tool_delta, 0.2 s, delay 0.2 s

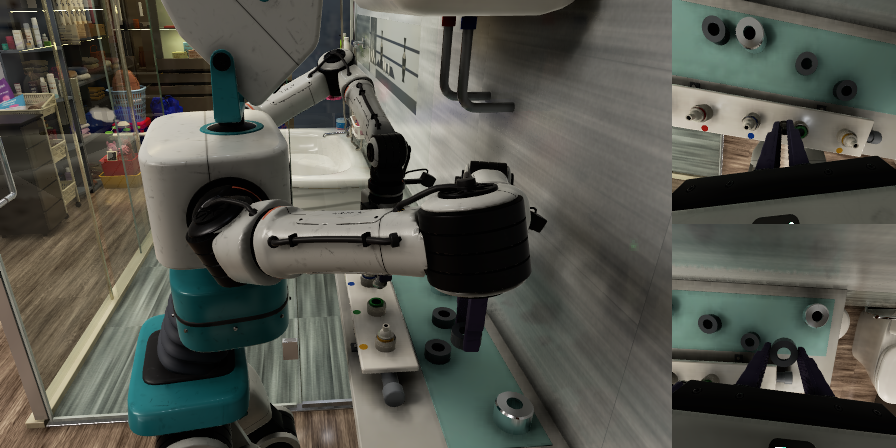R 211 493 656, 0 100 0, -2 0 -100, 48. L 93 506 873, 0 100 1, 39 0 -92, 11. Base. Camera 614, 0 41 91, 100 1 0

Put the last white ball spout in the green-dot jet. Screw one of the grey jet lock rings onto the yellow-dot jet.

R500500500500500500490 L476531502500500497497 B500500500
